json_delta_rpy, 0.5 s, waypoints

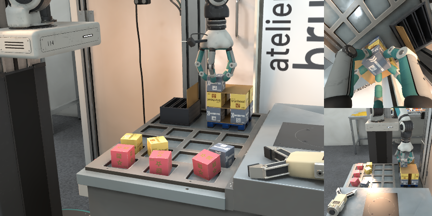R 570 257 169, 1 -1 -100, -4 100 -1, 50, tips 0 -36 146, 31 -10 147, 18 26 146, -17 26 146, -31 -10 146. Base. Camera 978 -974 446, -43 86 -28, 90 43 -4

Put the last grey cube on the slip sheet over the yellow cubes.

{"arm": {"position": {"x": 4.6, "y": -12.4, "z": 28.2}, "rotation": {"roll": 0.5, "pitch": -0.2, "yaw": 0.4}, "grip": 0.44, "thumb": {"thumb_x": 0.0, "thumb_y": -7.2, "thumb_z": 0.1}, "index": {"index_x": 9.2, "index_y": -3.0, "index_z": 0.0}, "middle": {"middle_x": 6.2, "middle_y": 8.3, "middle_z": 0.0}, "ring": {"ring_x": -7.7, "ring_y": 7.9, "ring_z": 1.0}, "little": {"little_x": -8.2, "little_y": -3.0, "little_z": 0.0}}}
